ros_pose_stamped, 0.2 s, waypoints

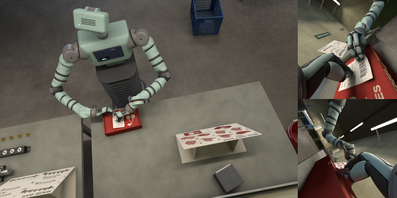R 442 -69 890, 33 73 -60, -3 64 77, 0, tips 13 34 103, 17 42 104, 3 42 104. L 491 -43 884, 15 -39 -91, -32 85 -42, 0, tips 10 -41 101, 17 -38 104, 1 -42 105. Base. Camera 987 169 2096, -44 1 -90, 22 97 -9
right_pose: {position: {x: 0.4417, y: -0.0694, z: 0.8902}, orientation: {x: 0.056, y: 0.891, z: 0.421, w: 0.158}}
right_gripper: {position: 0.0000}
right_thumb: {thumb_x: 0.0133, thumb_y: 0.0340, thumb_z: 0.1030}
right_index: {index_x: 0.0166, index_y: 0.0421, index_z: 0.1044}
right_middle: {middle_x: 0.0033, middle_y: 0.0418, middle_z: 0.1041}
left_pose: {position: {x: 0.4905, y: -0.0433, z: 0.8840}, orientation: {x: -0.176, y: 0.960, z: -0.212, w: 0.040}}
left_gripper: {position: 0.0000}
left_thumb: {thumb_x: 0.0098, thumb_y: -0.0414, thumb_z: 0.1009}
left_index: {index_x: 0.0169, index_y: -0.0377, index_z: 0.1039}
left_middle: {middle_x: 0.0013, middle_y: -0.0419, middle_z: 0.1051}
base: {forward: 0.0000, left: 0.0000, turn_left: 0.000}

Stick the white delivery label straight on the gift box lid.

right_pose: {position: {x: 0.4418, y: -0.0697, z: 0.8902}, orientation: {x: 0.056, y: 0.891, z: 0.421, w: 0.159}}
right_thumb: {thumb_x: 0.0151, thumb_y: 0.0463, thumb_z: 0.0980}
right_index: {index_x: 0.0165, index_y: 0.0317, index_z: 0.0994}
right_middle: {middle_x: 0.0039, middle_y: 0.0380, middle_z: 0.1023}
left_pose: {position: {x: 0.4955, y: -0.0421, z: 0.8989}, orientation: {x: -0.172, y: 0.961, z: -0.213, w: 0.039}}
left_thumb: {thumb_x: 0.0114, thumb_y: -0.0377, thumb_z: 0.1015}
left_index: {index_x: 0.0191, index_y: -0.0389, index_z: 0.1043}
left_middle: {middle_x: 0.0034, middle_y: -0.0403, middle_z: 0.1045}
